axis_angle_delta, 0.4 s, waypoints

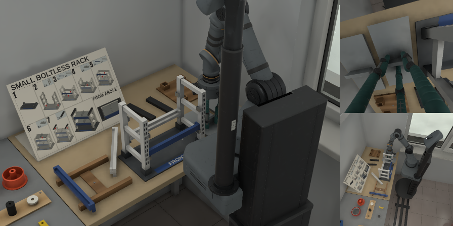R 408 -110 27, -1 0 -100, -62 79 0, 40. Base. Camera -937 861 1311, 69 -40 -60, -51 -86 -1

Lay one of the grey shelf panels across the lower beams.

position: 0.0 0.0 0.0; rotation: -0.01 -0.11 -0.99 0.3; gripper: 0.0
